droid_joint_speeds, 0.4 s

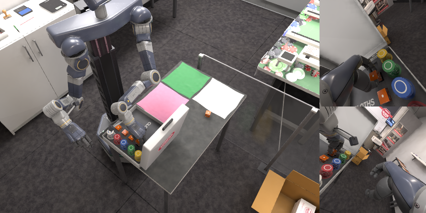R joints 85 25 -36 114 56 -92 -34, 404 -403 182, 25 5 -97, 95 17 26, 45, tips 15 16 125, 24 77 126, 7 77 126, -10 40 66, -21 39 59. L joints -31 53 -47 55 -2 -91 80, 503 -160 65, 1 2 -100, -97 -24 -2, 25, tips 15 -26 124, 24 -66 126, 6 -67 125, -10 -42 56, -22 -41 52. Torso joints 596. Base. Camera 1118 -474 1284, -48 37 -80, 63 78 -2

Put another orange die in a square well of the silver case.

[0.00, 0.00, 0.00, 0.00, 0.00, 0.00, 0.00, 0.52, 0.000, 0.000, 0.000, 0.000, 0.000, 0.000, 0.000, 0.000, 0.000, 0.000, 0.000, 0.000, 0.000, 0.000, 0.000, -0.01, -0.01, 0.00, -0.03, -0.01, 0.02, 0.02, 0.89, 0.000, 0.000, 0.000, 0.000, 0.000, 0.000, 0.000, 0.000, 0.000, 0.000, 0.000, 0.000, 0.000, 0.000, 0.000, 0.000, 0.000, 0.000, 0.000]
